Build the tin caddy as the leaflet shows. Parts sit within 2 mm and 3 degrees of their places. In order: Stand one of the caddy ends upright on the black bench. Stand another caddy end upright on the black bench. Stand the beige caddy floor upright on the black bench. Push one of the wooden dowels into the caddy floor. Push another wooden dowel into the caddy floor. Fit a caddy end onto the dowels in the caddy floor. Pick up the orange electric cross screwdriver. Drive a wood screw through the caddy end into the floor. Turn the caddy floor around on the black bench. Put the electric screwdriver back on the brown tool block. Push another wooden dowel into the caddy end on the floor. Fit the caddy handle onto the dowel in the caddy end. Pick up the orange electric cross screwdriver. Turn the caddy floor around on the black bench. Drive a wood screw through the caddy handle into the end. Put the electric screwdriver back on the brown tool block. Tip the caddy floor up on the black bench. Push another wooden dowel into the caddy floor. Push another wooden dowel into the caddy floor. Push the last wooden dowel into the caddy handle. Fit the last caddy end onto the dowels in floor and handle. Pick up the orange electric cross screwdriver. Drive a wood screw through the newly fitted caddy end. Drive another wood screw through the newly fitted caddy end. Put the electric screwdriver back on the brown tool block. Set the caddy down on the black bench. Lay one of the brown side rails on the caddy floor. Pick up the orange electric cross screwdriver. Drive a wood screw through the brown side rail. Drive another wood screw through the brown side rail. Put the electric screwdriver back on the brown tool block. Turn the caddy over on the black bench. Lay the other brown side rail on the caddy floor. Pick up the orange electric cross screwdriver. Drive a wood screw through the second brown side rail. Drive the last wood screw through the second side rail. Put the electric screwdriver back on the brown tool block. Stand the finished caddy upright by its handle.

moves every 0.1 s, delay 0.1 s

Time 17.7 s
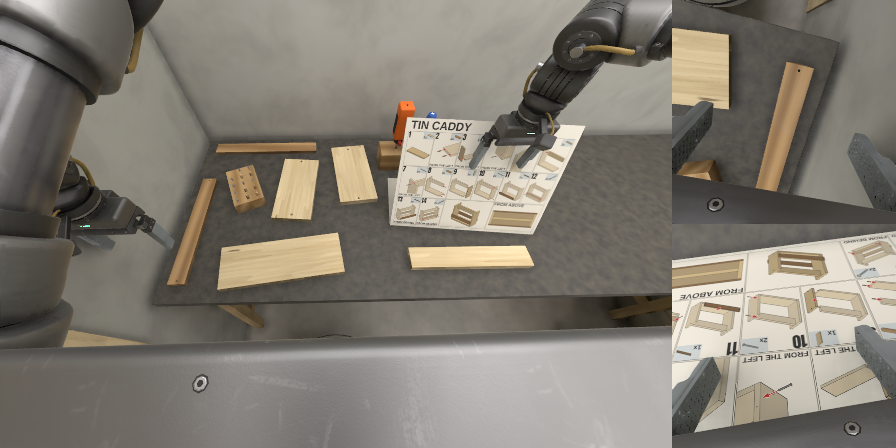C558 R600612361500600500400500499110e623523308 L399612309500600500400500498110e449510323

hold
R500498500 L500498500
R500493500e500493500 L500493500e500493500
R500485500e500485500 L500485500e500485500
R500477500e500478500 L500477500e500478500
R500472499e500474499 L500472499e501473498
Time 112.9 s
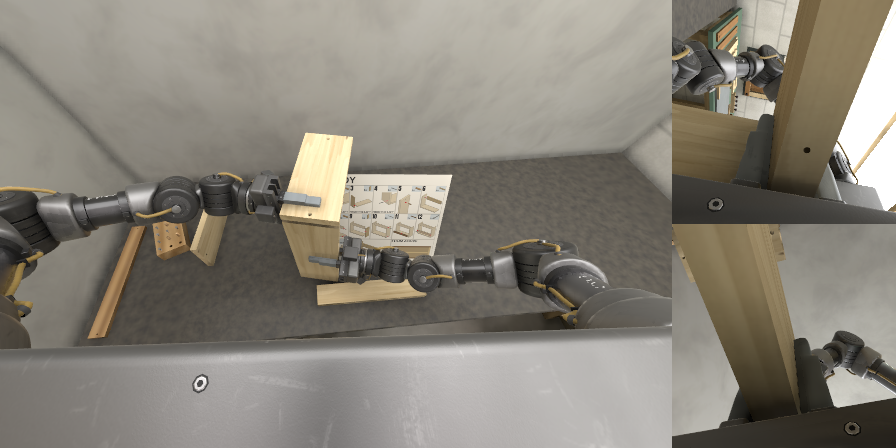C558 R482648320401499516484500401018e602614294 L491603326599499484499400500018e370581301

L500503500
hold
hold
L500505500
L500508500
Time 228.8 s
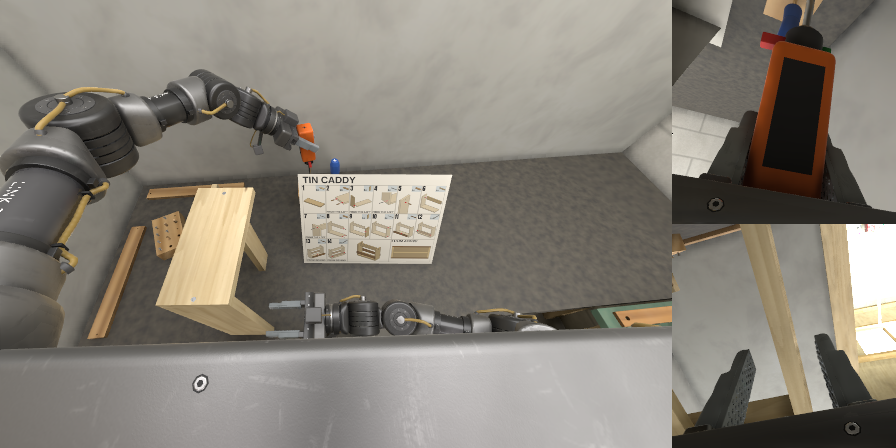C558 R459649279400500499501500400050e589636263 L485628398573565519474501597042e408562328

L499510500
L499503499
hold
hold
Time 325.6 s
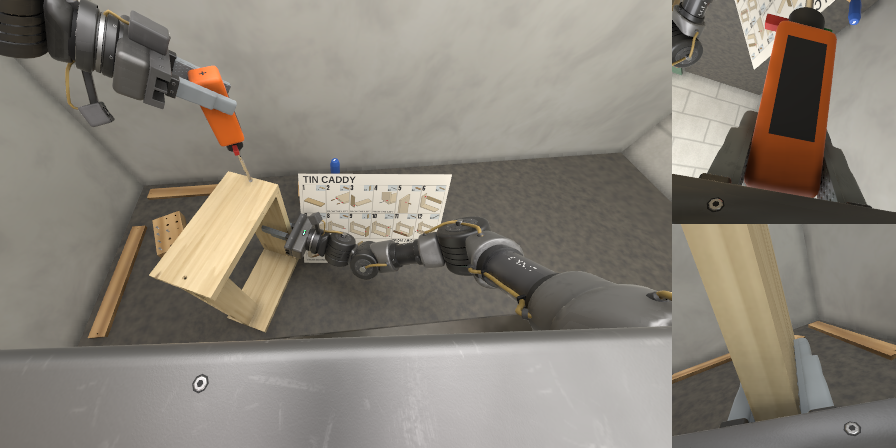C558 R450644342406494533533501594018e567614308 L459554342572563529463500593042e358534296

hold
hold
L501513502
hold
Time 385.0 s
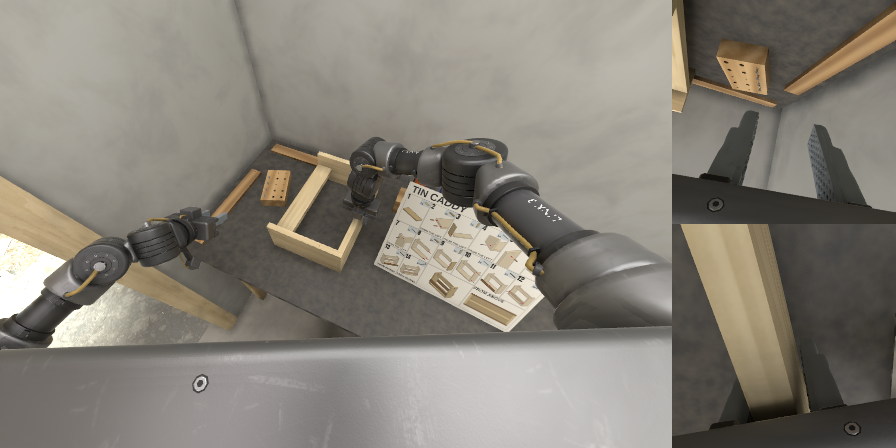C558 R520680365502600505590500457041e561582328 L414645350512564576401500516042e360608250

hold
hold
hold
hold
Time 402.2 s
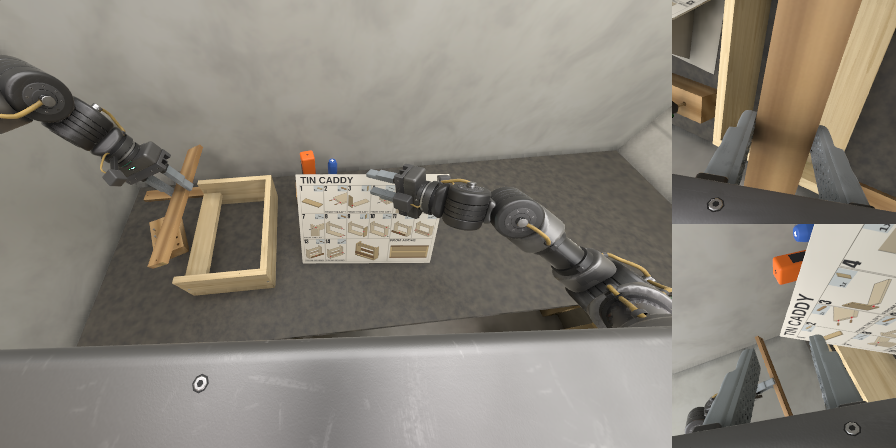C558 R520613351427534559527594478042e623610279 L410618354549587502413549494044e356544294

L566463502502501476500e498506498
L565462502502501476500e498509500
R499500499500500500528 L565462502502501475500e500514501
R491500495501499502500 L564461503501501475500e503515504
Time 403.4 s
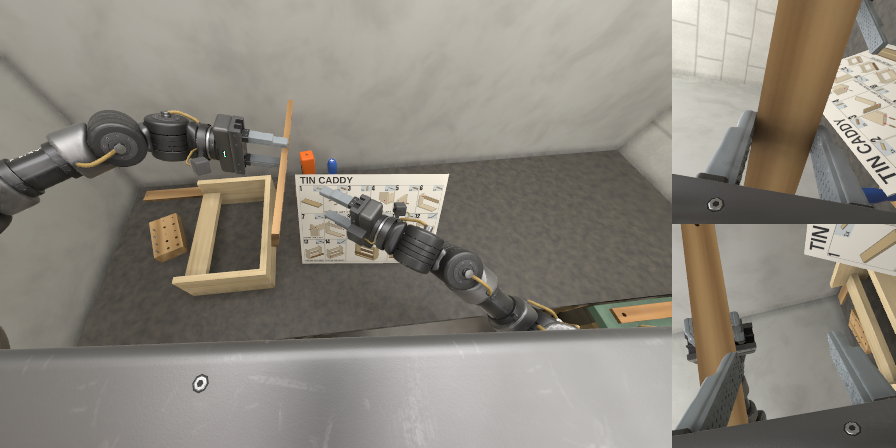C558 R488607329421507561506600497070e590637258 L475594348599513502487599499044e362574297

R478484480504506507500 L496532485501500485500
R490491489502504503500 L497519492501500492500
R498497497
hold
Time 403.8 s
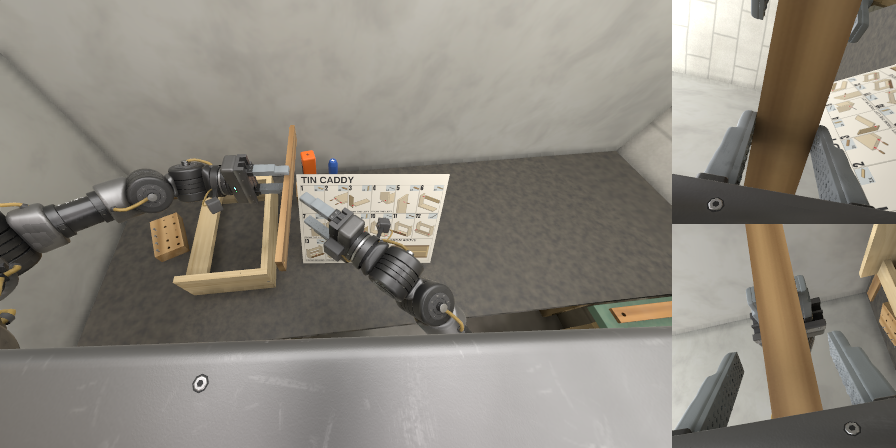C558 R483603325425500566500600500070e577642247 L474603344600499502501600500044e364583293

hold
R500500500
hold
hold
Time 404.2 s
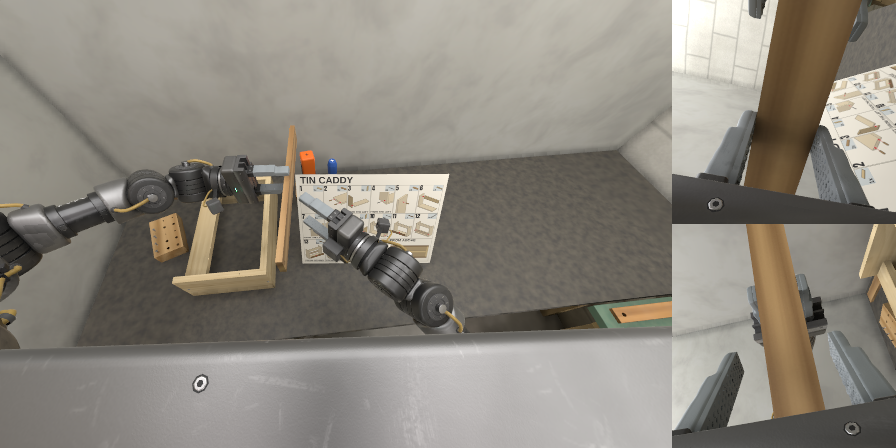C558 R483603325424500566500600500070e577642247 L474603344600500502500600500044e364583293

R493500507
R485500514
R478499518
R476500518
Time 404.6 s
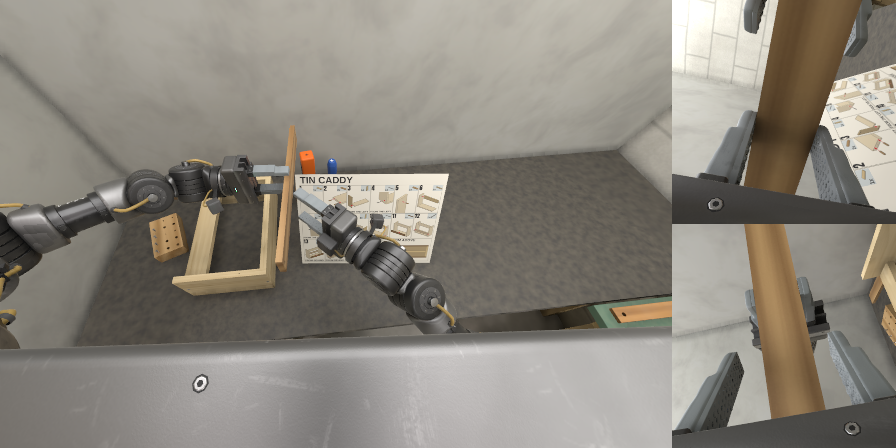C558 R478603329424500566500600500070e571642251 L474603344600500502500600500044e363583293

R481500515
R488500510
hold
R499499501
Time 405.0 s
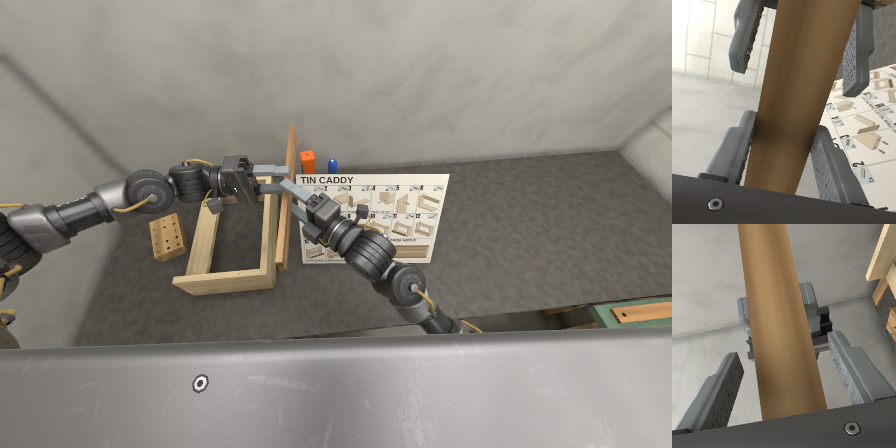C558 R472603334424500566500600500070e566642255 L474603344600500502500600500044e363583293

hold
R500500500500501500460
R500500500500501500460
R500500500500500500460
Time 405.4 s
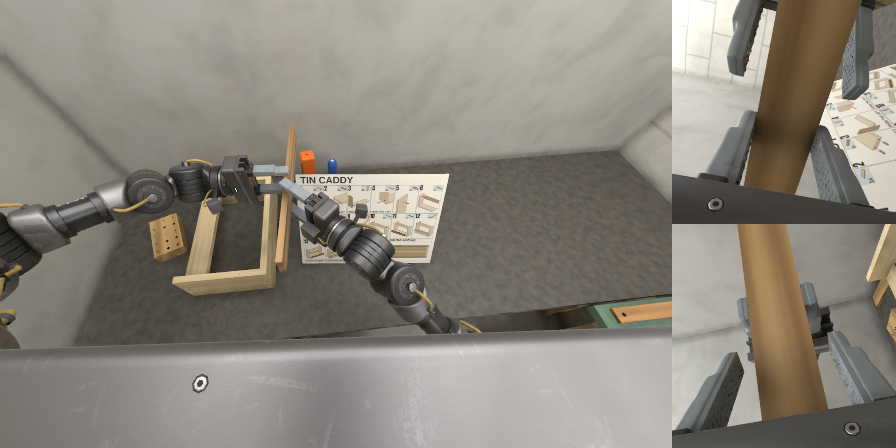C558 R472603334425500566500600500061e565642255 L474603344600500502500600500044e364583293

R500500499500500500460
R500500500500500500460
R500499500500500500490
R500499500501500500490
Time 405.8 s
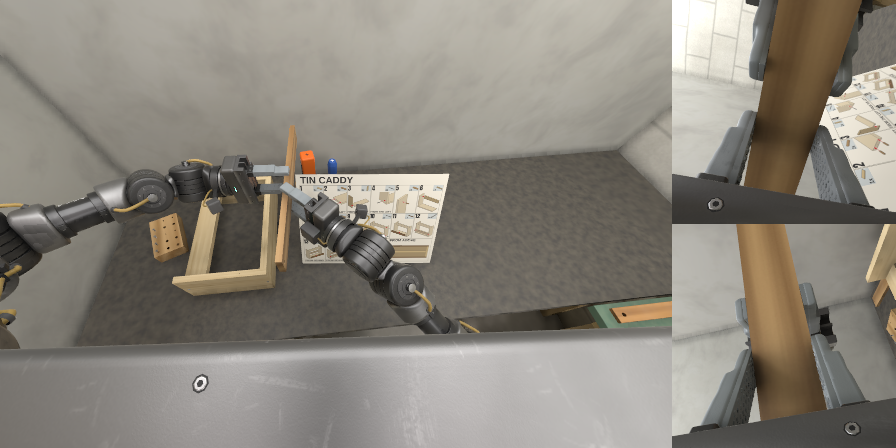C558 R472603334425501566501600500044e565642255 L474603344600500502500600500044e363583293

R500499499501500500490
hold
hold
hold
R500500500
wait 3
L500500500499500500523
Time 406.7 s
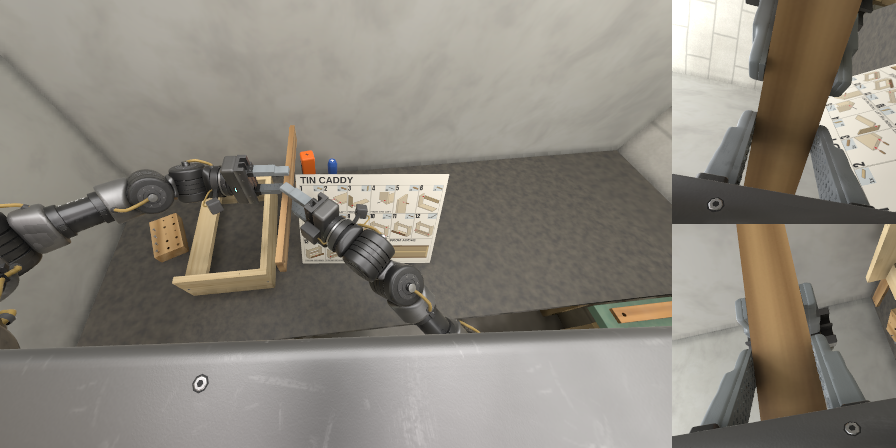C558 R472603334425500566501600500044e565642255 L474603344600500502500600501044e363583293

hold
hold
hold
hold
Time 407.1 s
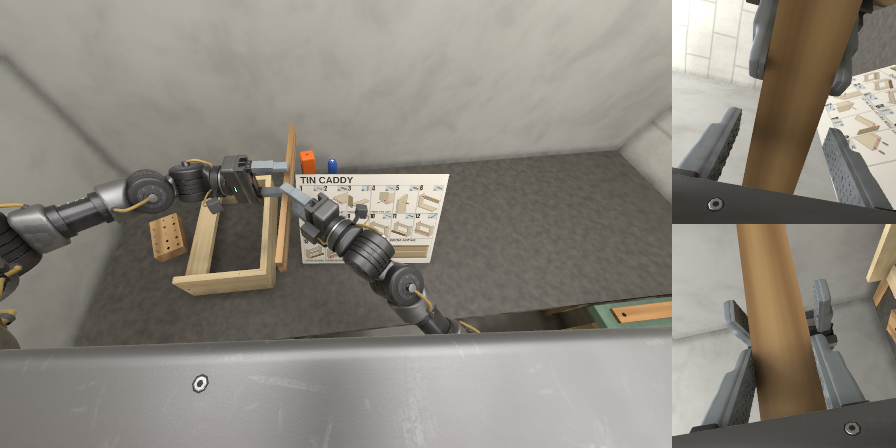C558 R472603334425500566501600500044e565642255 L474603344600500502500600500067e363583293

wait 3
L487500499
L472501498500499501500
L457507494499495503500
L453515487498489505500
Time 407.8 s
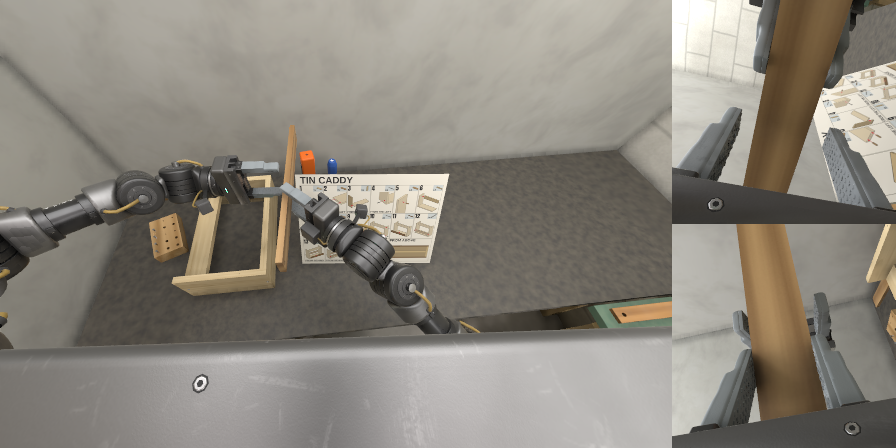C558 R472603334425500566501600500044e565642255 L465604344600501505499600499067e358581287

L470529478497483508500
L496540471496478510500
R501499500500500501500 L517548466495476512500e493514472
L527549467495476512500e503524482
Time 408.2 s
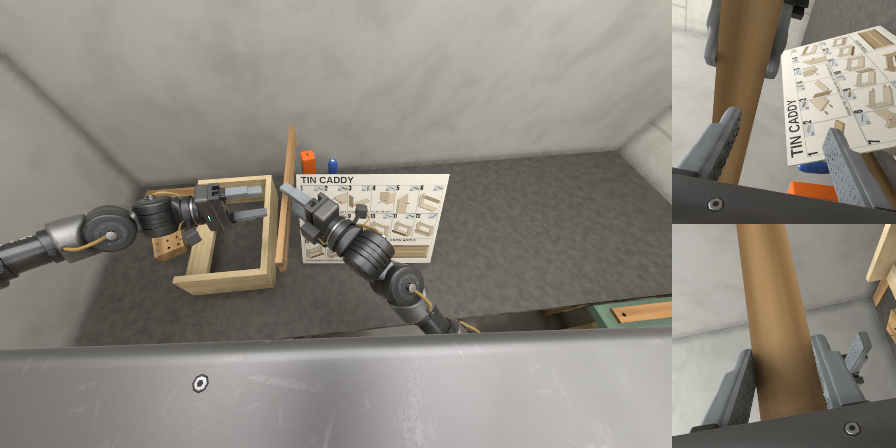C558 R472603334425500566500600500044e565642255 L460618334594515531487599492067e351582272

L530550469495476512500
R500500500 L527551471495476511500
L519546477496480510500
L512536485497485507500
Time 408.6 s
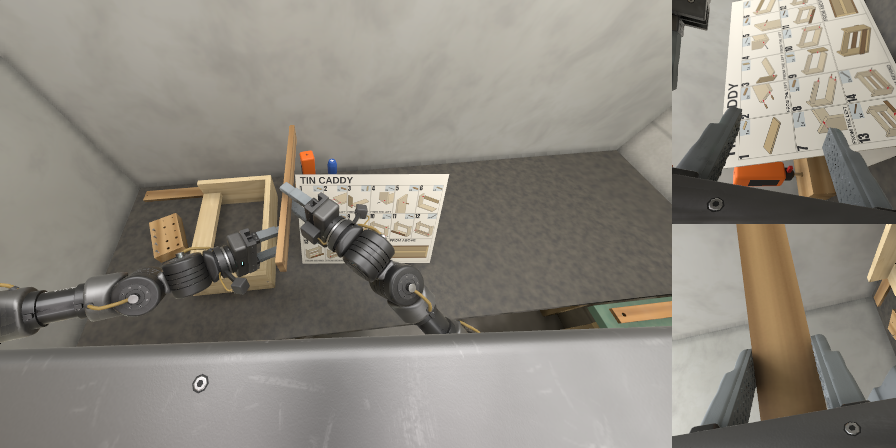C558 R472603334425500566500600500044e565642255 L470638322577531557476595481067e358600266

L506521493498492504500
hold
hold
hold
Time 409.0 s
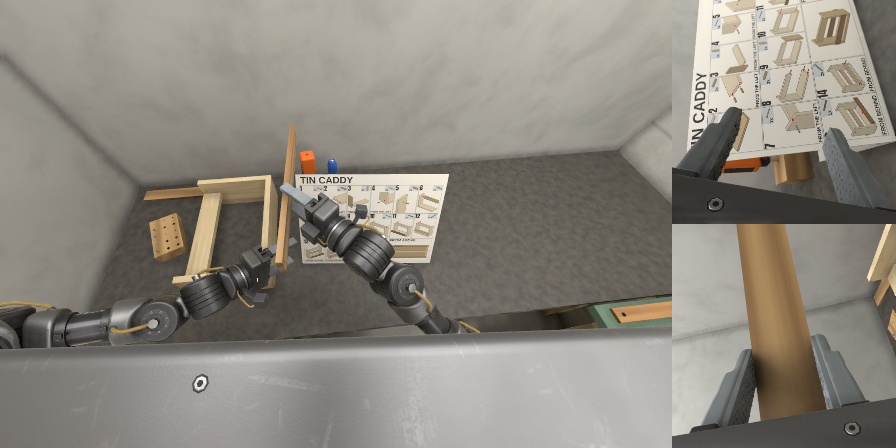C558 R472603334425500566500600500044e565642255 L471643320571534561474594477067e361605263

hold
B500500503
B500500513
B500500528
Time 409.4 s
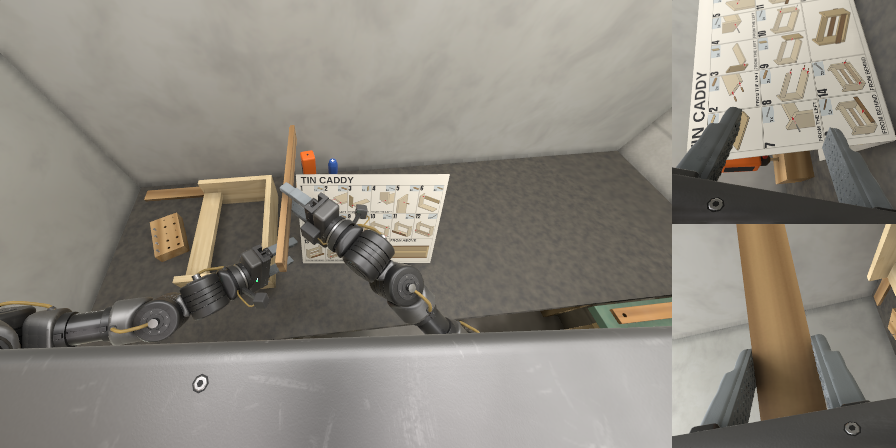C558 R472603334425500566500600500044e565642255 L471643320571534561474594477067e361605264

B500500542
R498499499 L498500499 B500500553
R498499499 B500500563
B500500568
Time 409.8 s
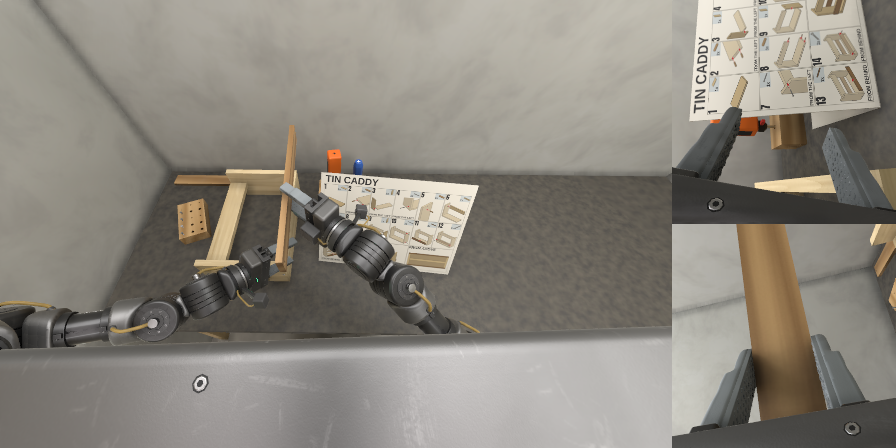C558 R472603334425500566500600500044e565642255 L471643320571534561474594477067e361605263

L500500500500499500500 B500500573
B500500571
B500500567
B500500560
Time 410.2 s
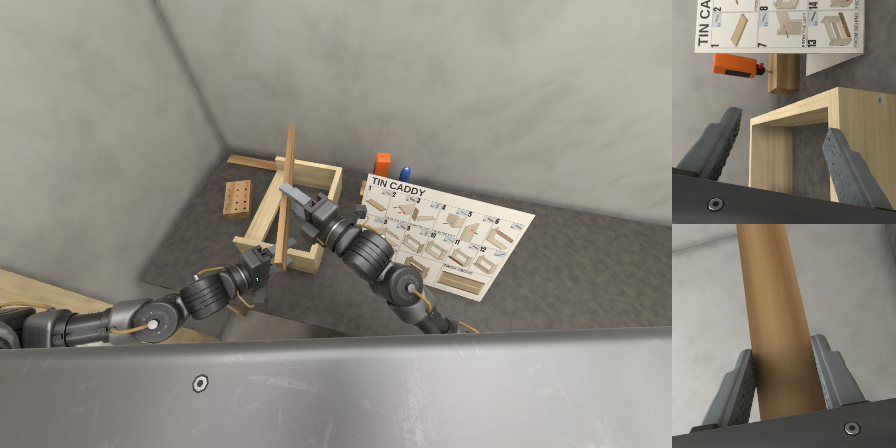C558 R472603334425500566500600500044e565642255 L471643320571534562475594477067e361606263

B500500552
R501500500 B500500540
B500500527
L501499500 B500500512
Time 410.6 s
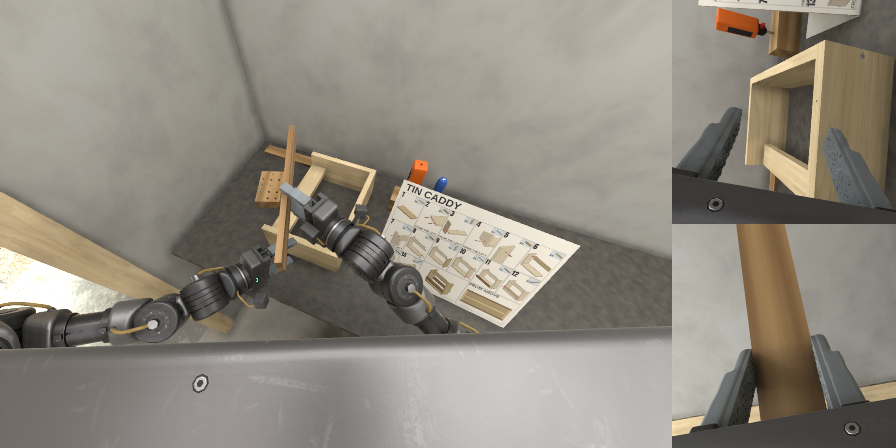C558 R472603334425500566500600500044e565642255 L471643320571534562475594477067e361606263

R502500500 L502500500
hold
L501500500
R500499500 L500499500500501500500
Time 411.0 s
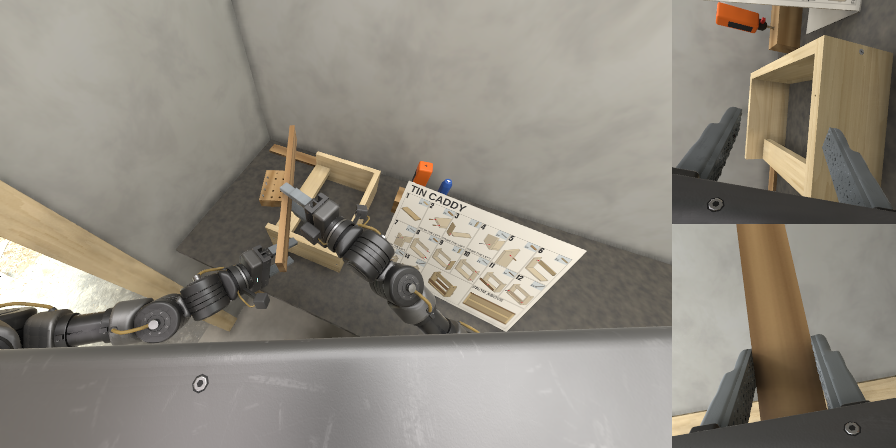C558 R472603334425500566500600500044e565642254 L471643320571534562475594477067e361606263

hold
hold
hold
R505501506499502493500
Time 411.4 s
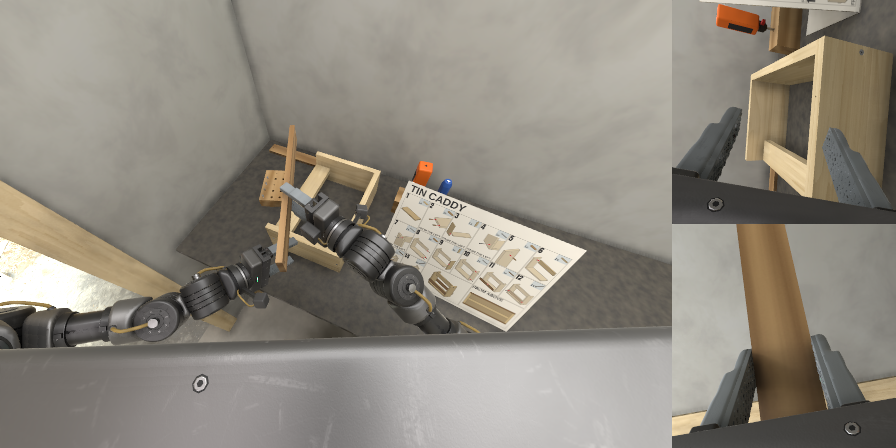C558 R472603334425500566500600500044e565642255 L471643320571534561474594477067e361605264

R509504514497503485500
R516512525495505474500
R523523533493507467500
R528533537493509463500
